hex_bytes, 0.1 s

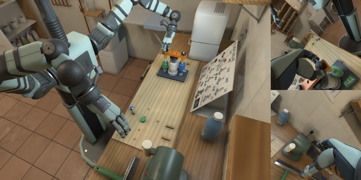R -108 465 280, 0 100 0, 82 0 -57, 81, tips 13 -10 103, 18 89 104, 3 90 105, -11 90 102. L 135 675 932, -1 100 0, 46 1 89, 34, tips 15 -16 104, 20 -62 106, 5 -62 105, -8 -35 50. Base. Camera 883, -7 75 66, 100 9 0

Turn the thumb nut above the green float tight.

8008008008008008000008008008008008008008008008008008008008078098017F17EC5A69577F28087FF800800800800800800800803817800800800
